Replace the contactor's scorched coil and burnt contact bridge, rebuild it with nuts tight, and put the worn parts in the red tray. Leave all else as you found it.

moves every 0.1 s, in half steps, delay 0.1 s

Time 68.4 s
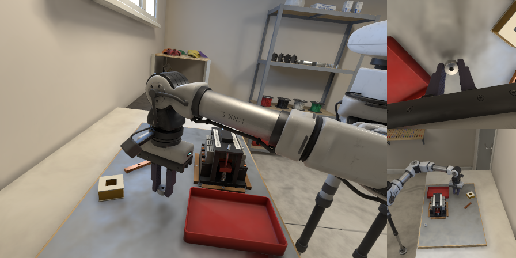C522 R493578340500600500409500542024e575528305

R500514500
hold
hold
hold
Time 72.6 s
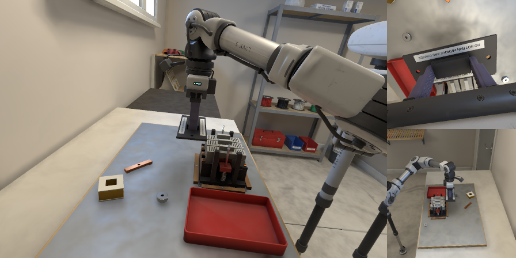C522 R503550372501600500502500600063e567516314

R472606494501500503500
R484604497
R494588499
R498566499
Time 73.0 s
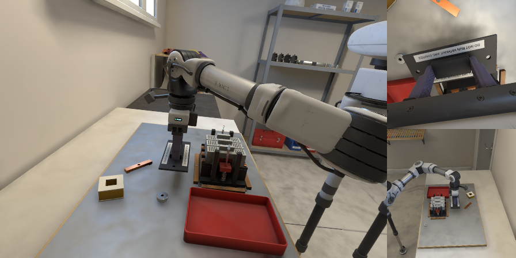C522 R498570370500600500502500600063e565525313

R501544498
R500528500500500500510
R500512500
hold
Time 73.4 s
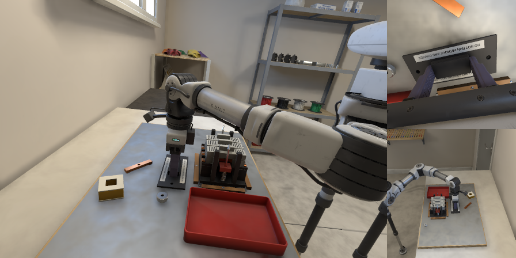C522 R498581370500600500502500600063e565530312

hold
hold
hold
hold
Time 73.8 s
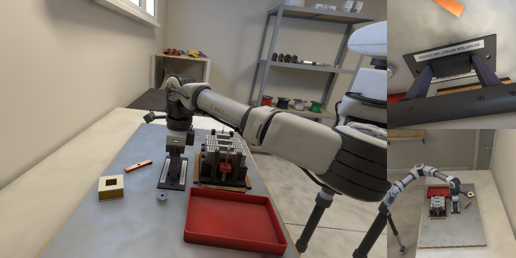C522 R498581370500600500502500600073e565531312

hold
R500486500
R500468500
R500446500
R502428501500500500460
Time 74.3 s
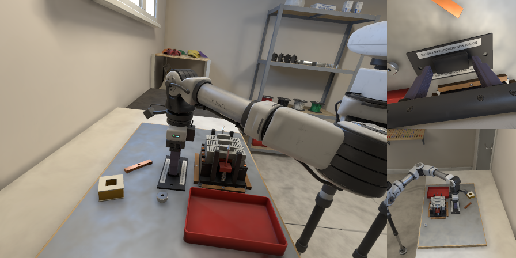C522 R498577370500600500502500600073e565529312

R508412501500500500460
R518404499500500500460
R541410496
R562424494500500500460e534468482
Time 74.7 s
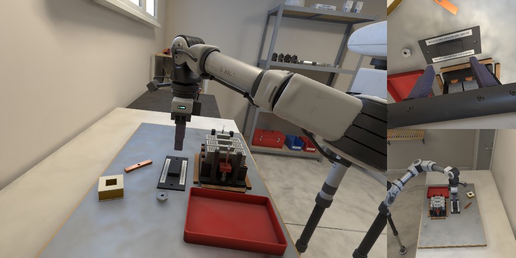C522 R502555370499600500502500600051e569517313

R580444492501500498471e545480472
R594464491e554486467
R598484491e557494464
R591502492e566486466
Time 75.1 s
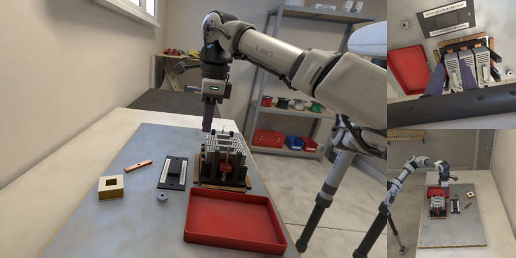C522 R521546369499600500502500600022e580514306

R568532495e560484474
R541554496e539502480
R519554497
R505542498
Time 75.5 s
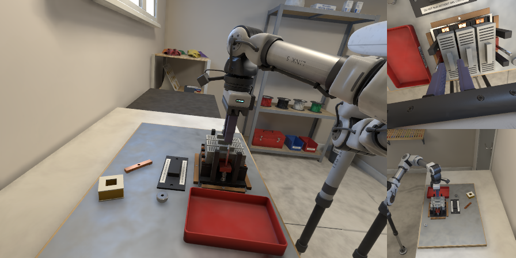C522 R531555368500600500502500600022e589514301

R501526498
R500518500
hold
R500504500
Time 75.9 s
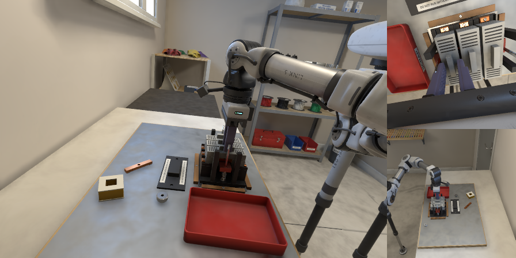C522 R531559368500600500502500600022e589516300

R500500500498500499478
hold
R500500500500500500500
hold
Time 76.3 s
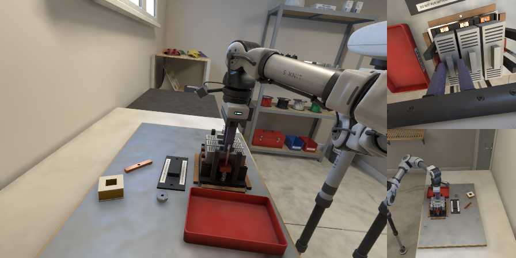C522 R531559368500600500502500600016e589516300

hold
hold
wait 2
R500484500
R500464500
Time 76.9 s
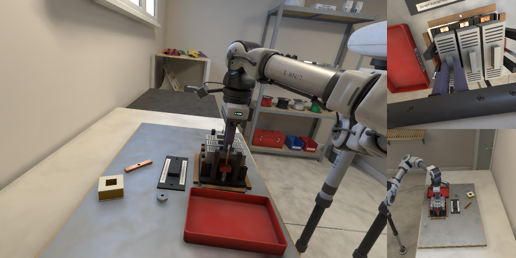C522 R531559368500600500502500600009e589515301

R499442502
R498426499
R485414489
R470412474
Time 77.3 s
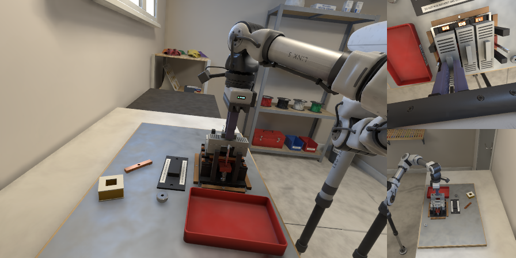C522 R531548368500600500502500600009e589510302

R448440455
R427474437
R416498428
R415508425499500502500
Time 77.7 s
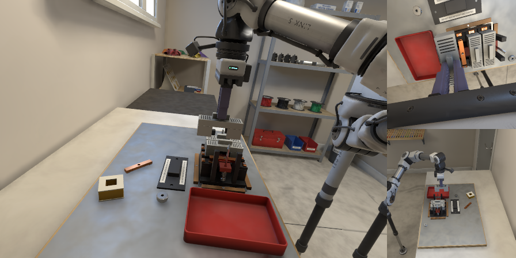C522 R521535358501600500502500600009e586506306

R415514425
R415522425
R416534428
R420546429
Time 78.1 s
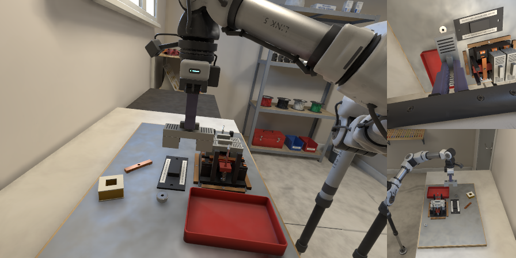C522 R503538342501600500502499600009e579510308

R428560435
R436574443
R450590456
R464598469
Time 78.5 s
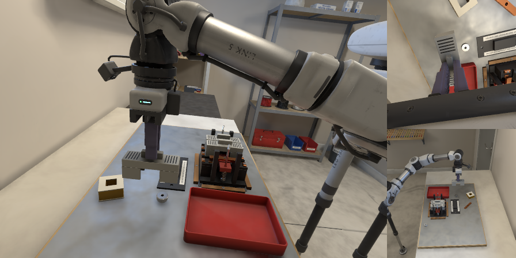C522 R487550328501600501502499600009e571516311

R478588481
R490570493499500502500
R496548498
R500530500500500500510
